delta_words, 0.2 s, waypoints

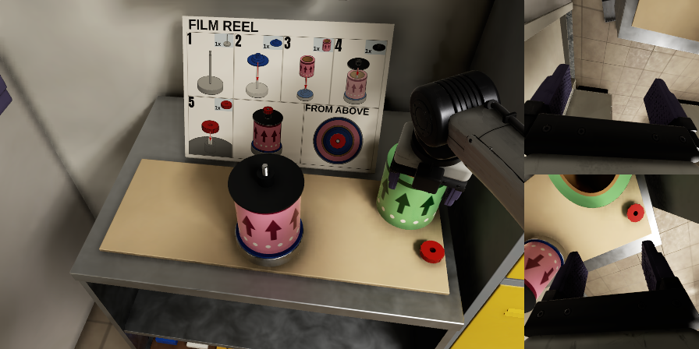R 214 500 411, 8 98 19, 91 1 -41, 70. L -419 351 458, 0 100 0, 99 0 -15, 94. Base. Camera 1607, -4 75 66, 100 5 0

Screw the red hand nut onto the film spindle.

R right 25 down 58 near 4 tipnear 5 cw 2 tipleft 2 L right 0 B500500500
